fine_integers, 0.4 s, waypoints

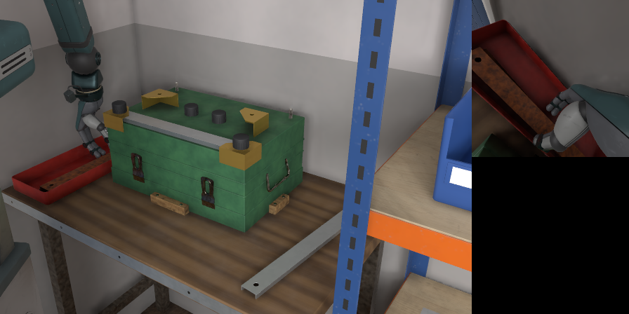R 575 -14 45, -19 -53 -83, 44 71 -56, 51, tips 15 14 124, 21 80 125, 4 80 126. Base. Camera -583 -465 634, 88 9 -46, 9 -100 -1
57518,-1449,4451,-7542,-28541,9100,5097,1514,1381,12434,2116,7963,12539,444,7992,12563,0,0,0

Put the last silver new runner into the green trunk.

57518,-1449,8451,-7670,-28502,9083,5146,1528,1356,12436,2114,7971,12536,444,7892,12563,5,0,5
